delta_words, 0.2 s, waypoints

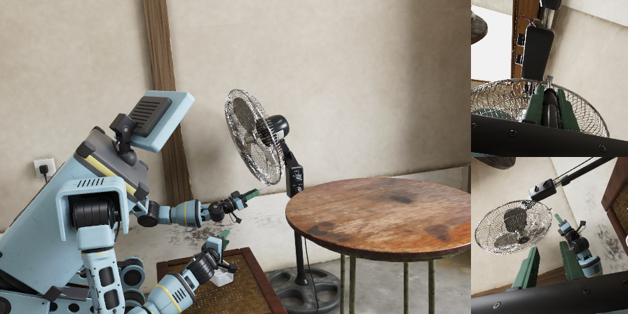R -85 636 1383, 38 -9 92, -14 98 15, 32. L 47 622 1832, 90 -28 34, -35 4 94, 18. Camera 1176, -2 24 97, 100 8 0

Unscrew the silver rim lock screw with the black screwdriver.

R away 1 ccw 1 tipright 1 L right 3 up 2 away 1 tipnear 16 cw 4 tipright 6 close 18
